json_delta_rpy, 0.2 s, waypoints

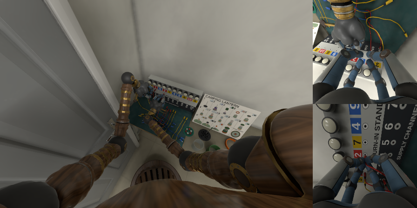R 739 -186 161, 81 -59 0, 42 57 -71, 0, tips 0 -10 178, 15 0 176, 2 8 178, -5 0 175. L 711 -58 254, 21 -45 -86, -15 86 -49, 20, tips 0 20 179, 20 0 179, 0 -20 179, -19 0 179. Base. Head -10 54. Camera 108 -13 945, 57 -11 -81, -18 -98 0

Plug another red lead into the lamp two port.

{"right": {"position": {"x": 8.2, "y": -3.6, "z": 0.8}, "thumb": {"thumb_x": 0.0, "thumb_y": 14.3, "thumb_z": -9.3}, "index": {"index_x": -15.5, "index_y": 0.0, "index_z": -9.4}, "middle": {"middle_x": -1.2, "middle_y": -21.0, "middle_z": -14.1}, "ring": {"ring_x": 16.0, "ring_y": 0.2, "ring_z": -11.1}}, "left": {"position": {"x": 0.1, "y": -0.1, "z": -0.1}, "thumb": {"thumb_x": 0.0, "thumb_y": -0.1, "thumb_z": 0.0}, "index": {"index_x": -0.3, "index_y": -0.1, "index_z": -0.2}, "middle": {"middle_x": 0.0, "middle_y": 0.1, "middle_z": 0.0}, "ring": {"ring_x": -0.2, "ring_y": -0.7, "ring_z": -0.7}}, "base": {"forward": 0.1, "left": 0.0, "turn_left": 0.0}, "head": {"pan": 0.0, "tilt": -0.1}}
